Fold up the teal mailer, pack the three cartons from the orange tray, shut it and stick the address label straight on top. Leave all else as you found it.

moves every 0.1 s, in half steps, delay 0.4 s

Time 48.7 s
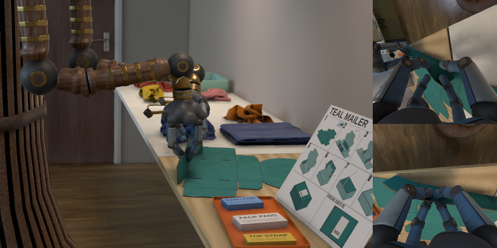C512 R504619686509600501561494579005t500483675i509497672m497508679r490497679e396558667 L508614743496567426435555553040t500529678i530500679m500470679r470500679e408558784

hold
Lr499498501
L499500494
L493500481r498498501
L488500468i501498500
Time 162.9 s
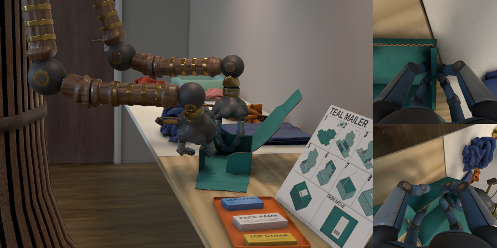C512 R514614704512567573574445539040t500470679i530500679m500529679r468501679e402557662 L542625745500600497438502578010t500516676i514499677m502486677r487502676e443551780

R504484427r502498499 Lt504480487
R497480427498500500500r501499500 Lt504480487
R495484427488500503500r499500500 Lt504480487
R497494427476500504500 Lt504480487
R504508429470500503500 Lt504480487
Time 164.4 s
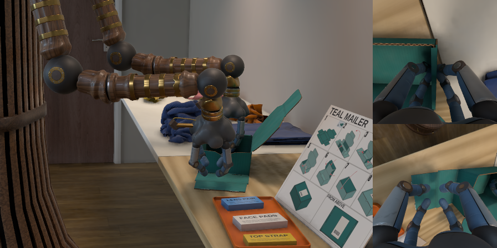C512 R524620657505593536577473558040t500470679i530500679m500529679r471500679e418553649 L542625745500600497438502579010t500516676i515499677m502486677r487502676e443551780

Lt504480487
Lt504480487
R495508505496502499500 Lt504480487m484526481
R490522511487504499500 Lt504480487
R490524519488502501500 Lt504480487
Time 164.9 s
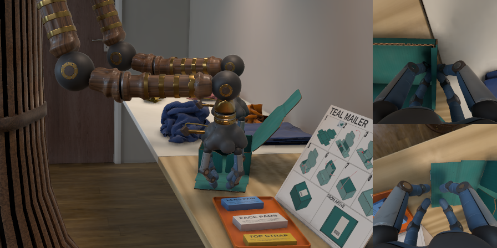C512 R530625647502598519578487561040t500470679i530500679m500529679r471500679e425550645 L542625745500600497438502579010t500516676i514499677m502486677r487502676e442551780

R497510523 Lt504480487
R500500518504500499500 Lt504480487
R498496509516500496500r501502500 Lt504480487
R497488505526500496500 Lt504480488r520484487
R497480503530500497500r502505500 Lt504480488
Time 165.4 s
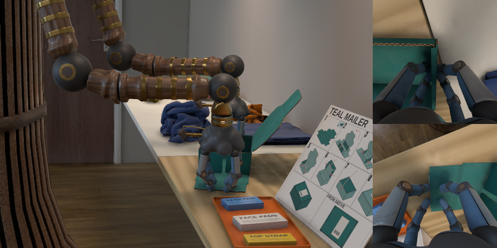C512 R529629649502599513579491560039t500471678i530500679m500529679r471500679e423551648 L542625745500600497438502579010t500516676i514499677m502486677r487502676e442551780

R497472505530500497500t500503499r503506499 Lt504480487
R498468509530500497500t500504499r503507499 Lt504480487
R500462516530500497500r504508499 Lt504480487
R501458529530500497500t500505498 Lt504480487
R500460537530500495500t500505498r504509498 Lt504480487
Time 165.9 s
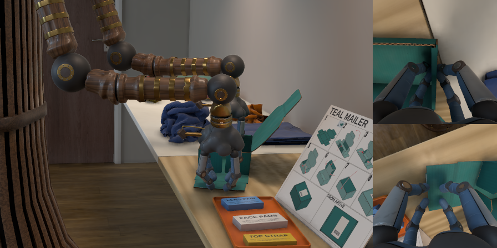C512 R529626650504596526579481558043t500468680i530500679m500529679r468496680e423551646 L542625745500600497438502579010t500516677i514499677m502486677r487502676e443551780

R500470543526498496500t500505498r505509498 Lt504480487m484525482
R500492527518498498500 Lt504480487
R498520492t500502500 Lt504480487
R496548464506500499500t500500501 Lt504480487
R493568454t500499502r499501501 Lt504480487
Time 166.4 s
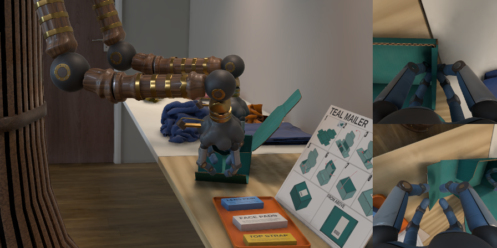C512 R529614653508587549578464551041t500469679i530500679m500529679r469498679e422551644 L542625746500600497438502578010t500516677i514499677m502486677r486502676e443551780

R494560464t500498501r498498501 Lt504480487
R496526482t500498501r497495501 Lt504480487
Rt500497500 Lt504480487
Rr498496501 Lt504480487
Rt500499500 Lt504480487
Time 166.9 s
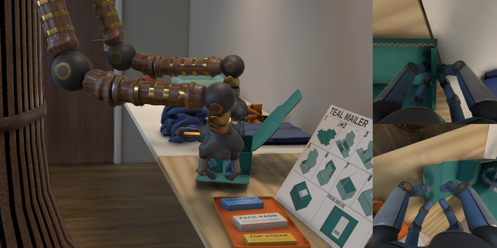C512 R529621649508582556578460549037t500473678i530500679m500529679r473506678e425550641 L542625746500600497438502578010t500516677i514499677m502486677r487502676e443551780

R500498500500500500500 Lt504480487
R500500500 Lt504480487
R502506501500500502500 Lt504480487
R507510503 Lt504480487
R506506507 Lt504480487
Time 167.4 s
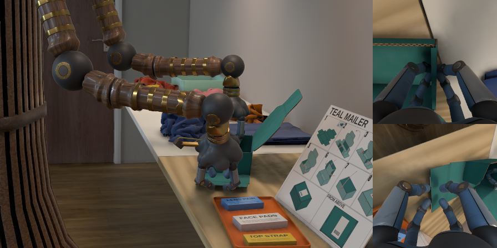C512 R528625647508582556578459548040t500470679i530500679m500529679r470500679e425550641 L542625746500600497438502578010t500516677i514499677m502486677r486502676e443551780

R501502512500498500500 Lt504480487
R499500513 Lt504480487
R500496508 Lt504480487
R499488506 Lt504480487
R499482506496500501500 Lt504480487
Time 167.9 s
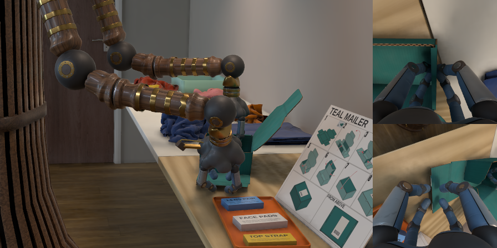C512 R529626647508582557578460548040t500470679i530500679m500529679r470500679e427549640 L542625746500600497438502578010t500516677i514499677m502486677r486502676e443551780

R501478512492500500500 Lt504480487
R501478522492500500500 Lt504480487
R501480533490500502500 Lt504480487
R503484538488500503500 Lt504480487
R502490528 Lt504480487
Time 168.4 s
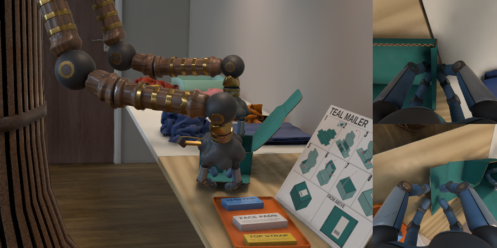C512 R530624649507583556578461549040t500470679i530500679m500529679r470500679e426549641 L542625746500600497438502578010t500516677i514499677m502486677r486502676e443551780

Lt504480487
Lt504480487
Lt504480487
R499496502 Lt504480487
R502476516496500499500 Lt504480487
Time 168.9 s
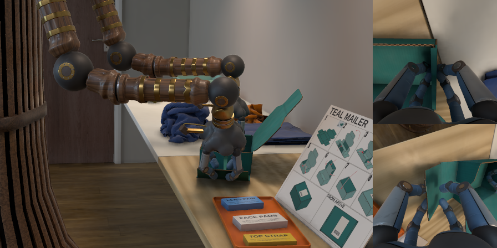C512 R530620656506587548578466552040t500470679i530500679m500529679r470500679e425550644 L542625746500600497438502578010t500516677i514499677m502486677r486502676e443551780

R503456530492500500500 Lt504480487
R504448536490500502500 Lt504480487
R505448538490500502500t500501500 Lt504480487
R506452542492500500500 Lt504480487i476516483
R505458548494498499500r500501499 Lt504480487
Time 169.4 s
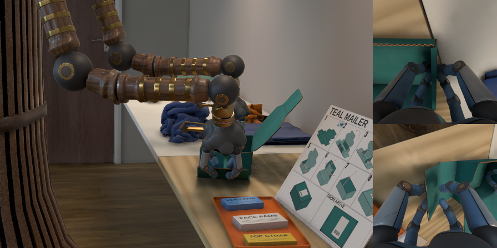C512 R531618658506588548578466553040t500470679i530500679m500529679r470499679e424551645 L542625746500600497438502578010t500516677i514499677m502486677r486502676e443551780

R503462549494498501500 Lt504480487
R505464554494500501500r500501500 Lt504480487
R507466574494500501500t500502500e522494505 Lt504480487
R510470596494500501500e529490508 Lt504480487
R509482601496500501500 Lt504480487
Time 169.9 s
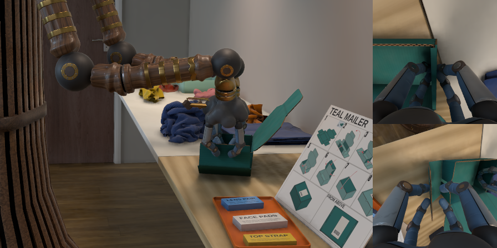C512 R532605668505592539578472556041t500470679i530500679m500529679r470499679e425551648 L542625746500600497438502578010t500516677i514499677m502486677r486502676e443551780

R507494585t500500499r501501500 Lt504480487
R499494515501500496500 Lt504480487
R491486443500500492500t500499500 Lt504480487
R486486405502500489500 Lt504480487
R485490399504500491500r501501499 Lt504480487
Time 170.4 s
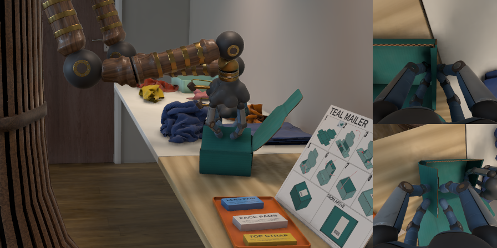C512 R535597690504594534579476557039t500471679i530500679m500529679r469499679e431549651 L542625745500600497438502578010t500516677i514499677m502486677r486502676e443551780

R486494407507500494500r501500500 Lt504480487
R491496416510498498500 Lt504480487
R491504418512498499500 Lt504480487
R491510418513500501500 Lt504480487
R491514418515500503500r499500500 Lt504480487
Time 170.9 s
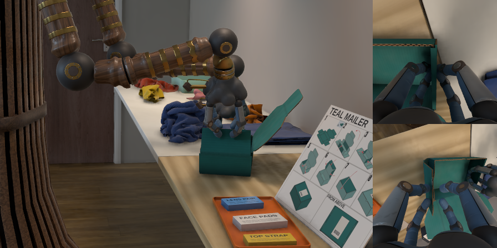C512 R533594677510593535577471557040t500470679i530500679m500529679r470500679e424551650 L542625746500600497438502578010t500516677i514499677m502486677r486502676e443551780

R493516426515500501500 Lt504480487
R496512456508500500500 Lt504480487
R497502486 Lt504480487
R498498500 Lt504480487
Lt504480487
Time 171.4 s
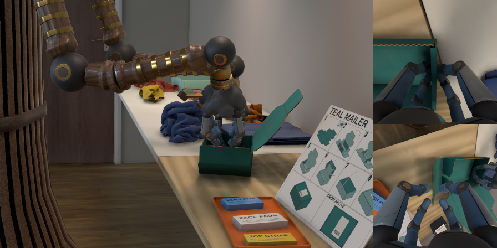C512 R531596655511588546576463553040t500470679i530500679m500529679r471500679e423551644 L542625746500600497438502578010t500516677i514499677m502486677r486502676e443551780

R499504502500500500500 Lt504480487
R500524500507498503500 Lt504480487
R500546498511498504500 Lt504480487
R501556496514500505500 Lt504480487
R499552502515500505500 Lt504480487
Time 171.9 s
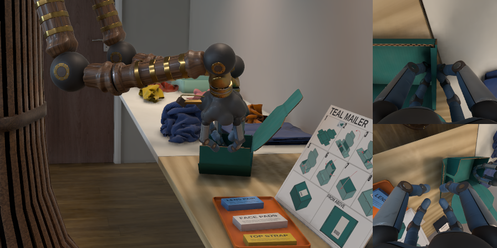C512 R530597649511586549576461552040t500470679i530500679m500529679r470500679e423550642 L542625745500600497438502578010t500516677i514499677m502486677r486502676e443551780

R502526528518500500500 Lt504480487
R505502556520500497500 Lt504480487
R504498561514500499500 Lt504480487
R502498553 Lt504480487
R505490554506500499500 Lt504480487
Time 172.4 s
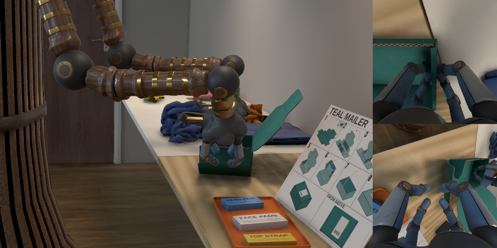C512 R530609649507581559577458548040t500470679i530500679m500529679r470500679e426549640 L542625745500600497438502578010t500516677i514499677m502486677r486502676e443551780

R505480558510500498500 Lt504480487
R504486561512500497500 Lt504480487
R503500559512500499500 Lt504480487
R504512552516502498500 Lt504480487
R503516540518502498500 Lt504480487
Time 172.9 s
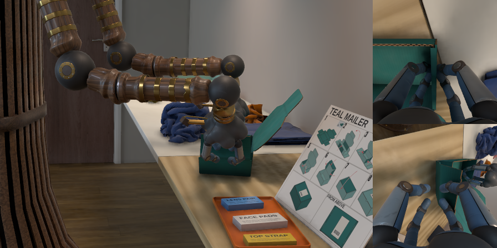C512 R532608664508573568576452543040t500470679i530500679m500529679r470500679e426550643 L542625745500600497438502578010t500516677i514499677m502486677r486502676e443551780

R501514533514500499500 Lt504480487
R501508531510500498500 Lt504480487
R501506529508500498500 Lt504480487
R500508525m500502501 Lt504480487
R500516518498500500500 Lt504480487
